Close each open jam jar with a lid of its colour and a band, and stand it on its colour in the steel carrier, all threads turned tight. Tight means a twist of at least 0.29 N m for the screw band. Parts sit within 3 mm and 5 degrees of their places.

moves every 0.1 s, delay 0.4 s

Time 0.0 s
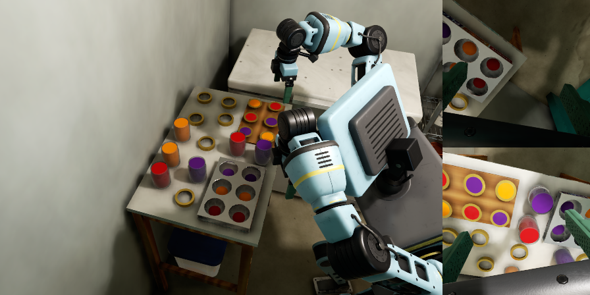C548 R555692487501600500515500401110e625657511 L546696395500600500514500401110e573670329

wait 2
R500501500 L500501500
Re500496502 Le499497498
Re501493503 Le499495497
Re501492503 Le499494497
Re500492504 Le498494497
R499501500e500490505 Le498492496
Re500489505 Le498491496
Re500488505 L500501500e499490496
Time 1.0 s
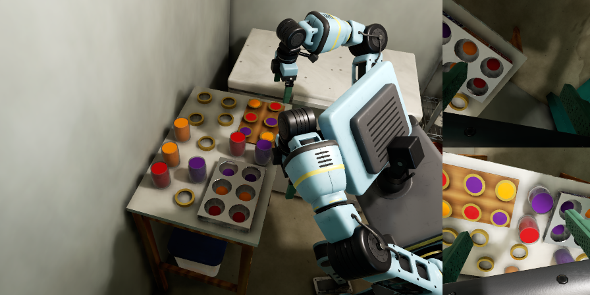C548 R555692487500600500515500401110e626656512 L546696395500600500514500401110e573668328

Re500487505 Le498490496
Re500486505 Le498489496
R500501500e500486505 Le498489496
Re499486505 Le499489496
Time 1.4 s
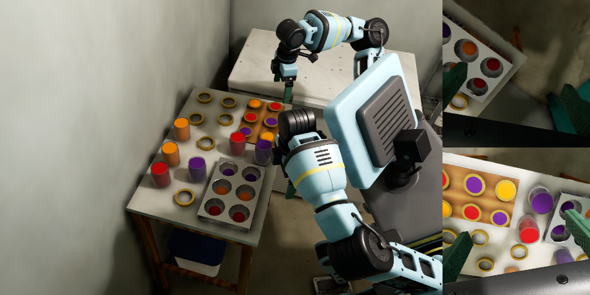C548 R555692487501600500515500401110e626652514 L546696395500600500514500401110e572665326

Re499486505 Le499489496
Re499485505 Le499488497
R500500499e498484505 Le499487497
Re498483505 Le500487497
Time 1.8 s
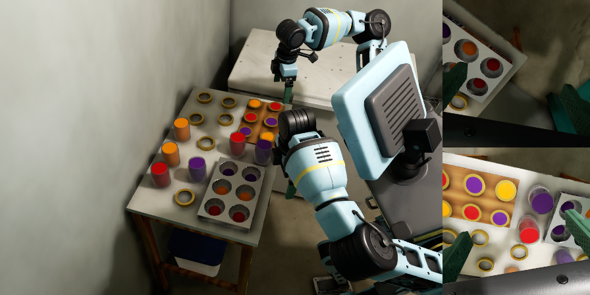C548 R555692487501600500515500401110e626646516 L546697395500600500514500401110e571660325

Re498483505 Le500487498
Re498485504 Le501488498
Re498487503 Le501489499
Re498489503 L500499500e501491499
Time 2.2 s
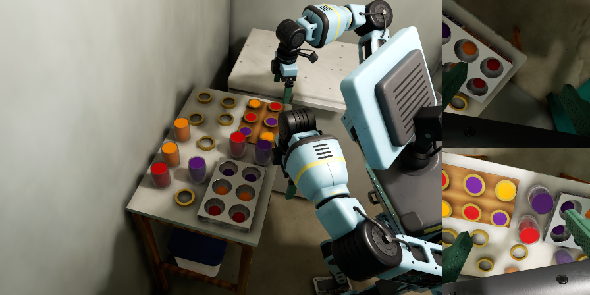C548 R555692487501600500515500401110e625639518 L546697395500600500514500401110e571655323

R500499500e499491502 Le501492500
Re499493502 Le501494500
R500499500 L500499500
hold
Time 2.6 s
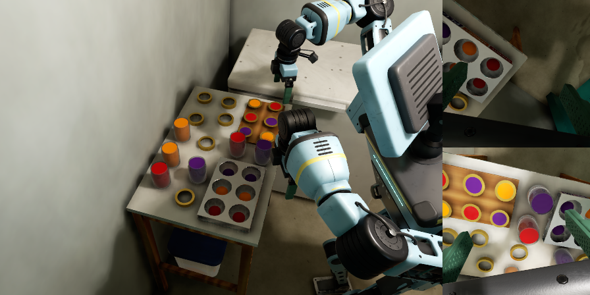C548 R555692487501600500515500401110e624632520 L546697395500600500514500401110e571650323

Re500498500 Le501498500
hold
hold
hold
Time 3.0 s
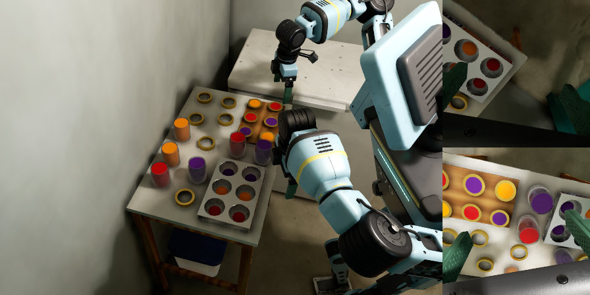C548 R555692487501600500514500401110e624629521 L546696395500600500514500401110e572647323

hold
R502508510500496500470 L501503491506480500490
R504519522500492500500 L502507481512460500500
R505530533500489500500 L502509477514452497500
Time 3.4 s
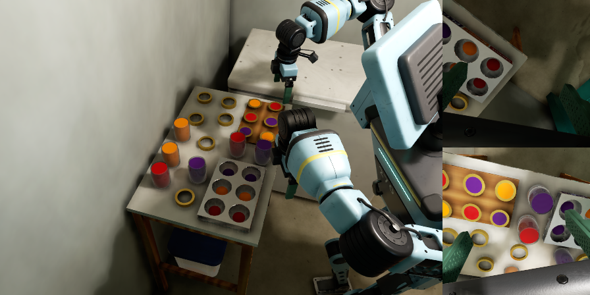C548 R555692487501600500514500401110e624629521 L546697395500600500514500401110e572647323

R506536540501487500500e515524516 L502508478515452495500e512503454
R507540544501486500500e515519511 L502509479515452492500e514503455
R508541546501485500500e514515508 L502508478515453490500
R508541545501485500500 L502508477515455487500
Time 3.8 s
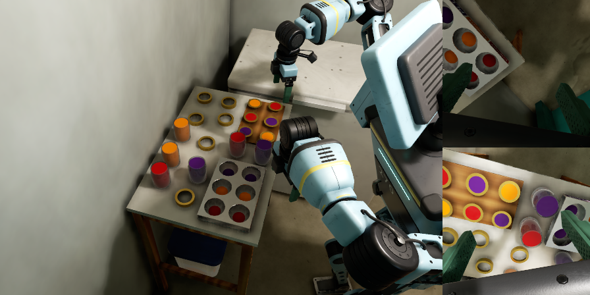C548 R556696492501600500520500402094e625633524 L546698391499600508542508410100e573647314

R507542545501485500500 L502507477516455485500
R507542545501485500500 L502508478516455483500
R508542545501485500500 L502508478516457481500e523513463
R508541544500485500500 L502508478517459478500e525513465
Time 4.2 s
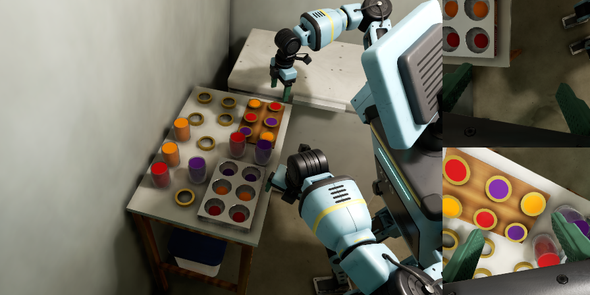C548 R559713510500600500540500408080e631642529 L547702381496596529592515463100e579649294

R507540541500486500500 L502507478518460476500e526514468
R505535532501488500500 L501508478517461474500
R503526520501492501500 L502507478517463473500
R501514510501496501500 L502506477518464471500
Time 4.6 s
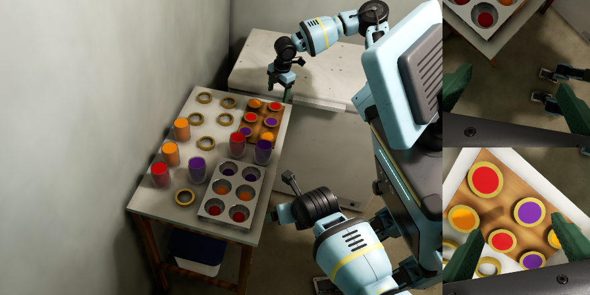C548 R562731529500600500560500420080e633648532 L548706371492588548595492530100e588655277

L502507477518466469500
L502507477519468467500
R500499500 L502507477519470465500e528516482
L502507477519472464500e525514486
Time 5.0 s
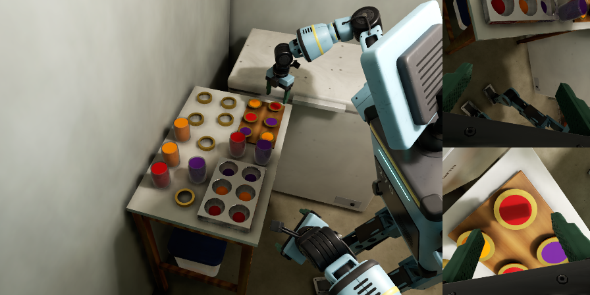C548 R564746543500600499573500431080e630655534 L549709362490575565552448568100e600662264

L502506477519474463500e524514488
L502507476520476461500e522516490
R500498500500500500500 L502505476520478461500
R500501500 L502508476520481459500
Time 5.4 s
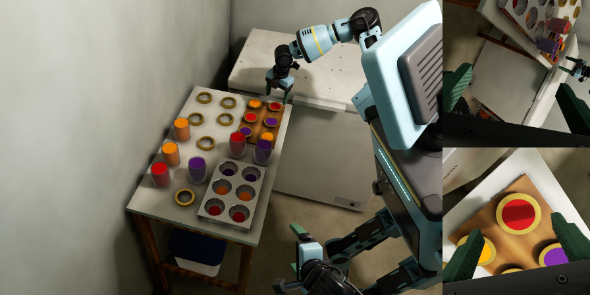C548 R564747544500600500574500432080e630655534 L550712351488560579484420558100e612670255

L502506476521483458500
L502505477520486458500
L502505478519489461500
L501503486512494476500
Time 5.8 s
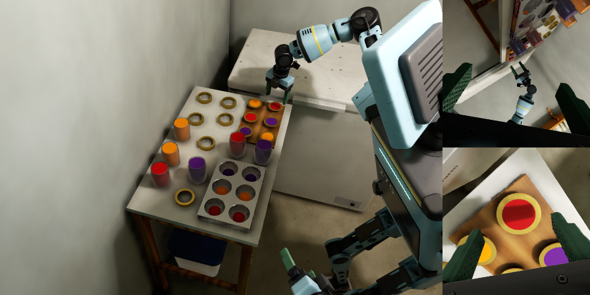C548 R564747544500600500574500432080e630655534 L551715341485542590426435518100e622676250

L500502495504498491500
L500500501
hold
hold
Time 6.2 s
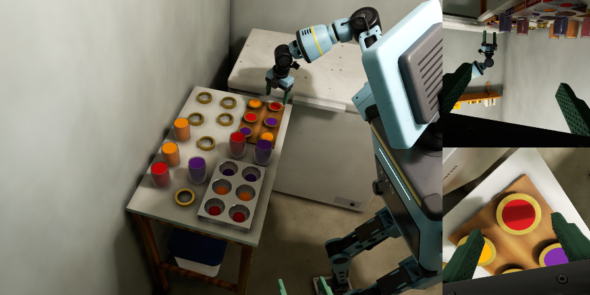C548 R564747544500600500574500432080e630655534 L552717331484522596401492486100e628681249

hold
R501510498
R501521496
R500525497
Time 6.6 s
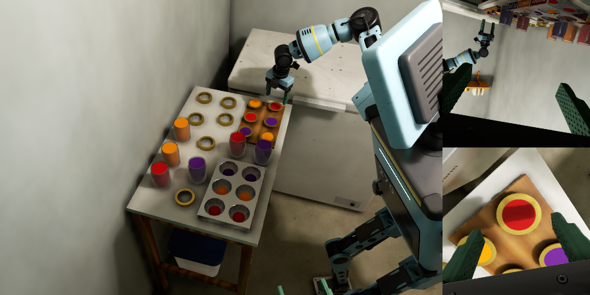C548 R564747544500600500574500432080e630655534 L552718330484520597401501484100e628681248

R500522499
R500513500
hold
hold
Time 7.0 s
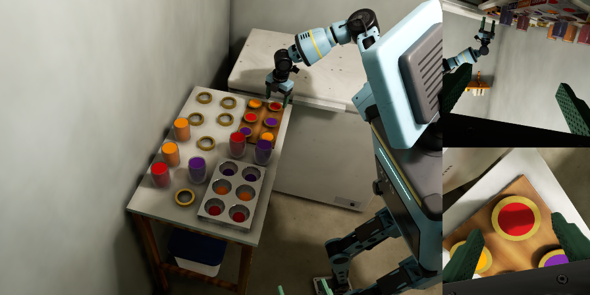C548 R564753543500600500574500432080e628657535 L552718330484520597401500484100e628681248

hold
R500500500500500500481
R500500500500501500500
hold
hold
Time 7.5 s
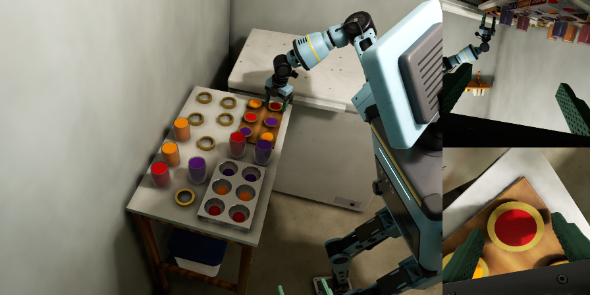C548 R564758543500600500573500432080e627659535 L552718330484520597401500484100e628681248

hold
R500498499
R496487495500497500500
R491476488500494500500
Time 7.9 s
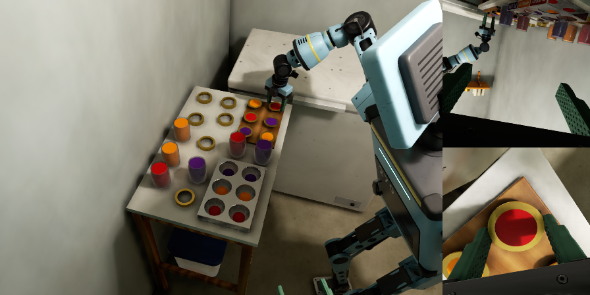C548 R564758543500600500573500432063e627659535 L552718330484520597401500484100e628681248

R480472473500490500500
R469474459500487500500
R464477452500485500500
R463480450499485500500
R463483449499485500500
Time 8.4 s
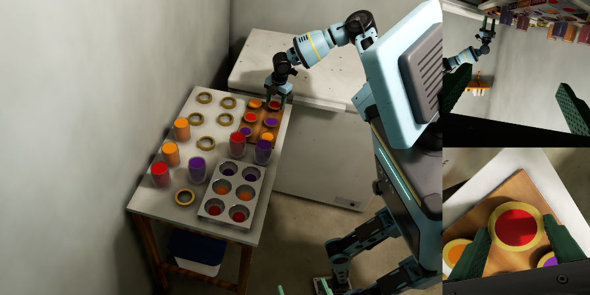C548 R562752540500600500576500435063e627658535 L552718330484520597401500484100e628681248

R463484449500485500500
R462485448500486500500
R462486448500486500500
R462487448500485500500e443545469
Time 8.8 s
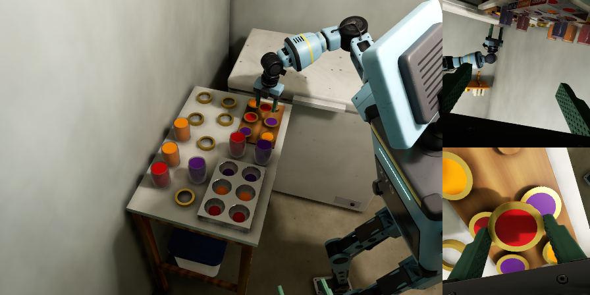C548 R548742521500600500588500453063e620666536 L552718330484520597401500484100e628681248

R465490450500485500500e448522469
R472496459500487500500e459508474
R481502473500491500500e475500484
R490503486e488498492 Le499497500
